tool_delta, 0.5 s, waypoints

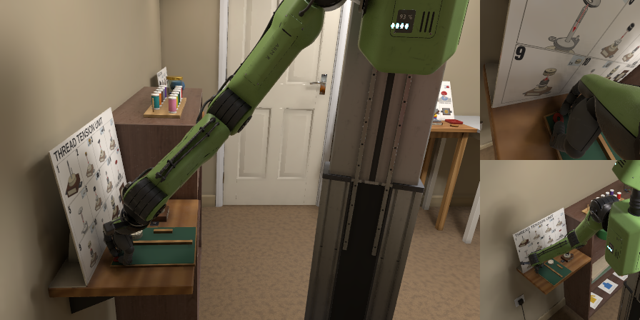R -264 513 697, 0 100 0, -72 0 69, 5, tips 17 32 106, 18 61 107, 7 44 70, -10 40 62. Base. Camera 516, 1 34 94, 100 -4 0

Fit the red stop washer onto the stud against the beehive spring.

R500500481497500500495t500506498i501494498m500500495r500501495 B500500500
